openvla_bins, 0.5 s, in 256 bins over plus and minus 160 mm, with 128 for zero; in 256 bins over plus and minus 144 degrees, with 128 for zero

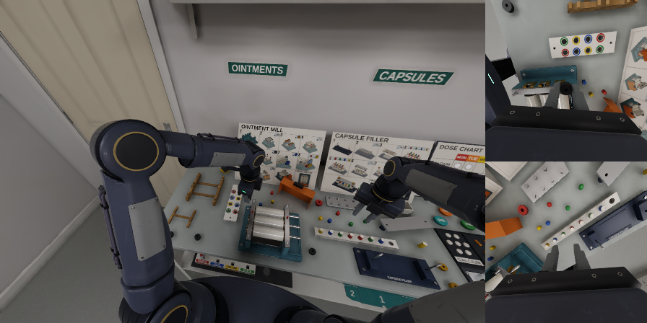R 413 186 575, 0 72 69, 76 45 -47, 30. L 23 140 660, -1 72 69, 35 -64 68, 24. Base. Camera 707, 0 -72 -69

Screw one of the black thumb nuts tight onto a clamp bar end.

128 128 128 128 128 128 69 139 125 134 128 123 123 0 128 128 128
